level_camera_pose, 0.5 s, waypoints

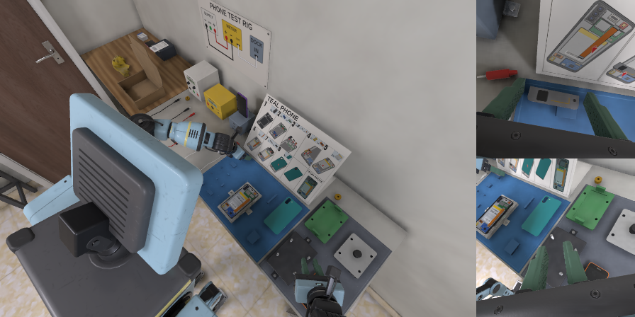R 171 736 90, 6 71 70, 100 0 -9, 22. L -25 926 618, 41 85 33, 63 0 -78, 83. Base. Camera 945, -5 85 53, 100 5 0
R543684272506571570600500491022 L494731404541585533563500422083 B500500500

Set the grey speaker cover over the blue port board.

L494731404541585533563500422079
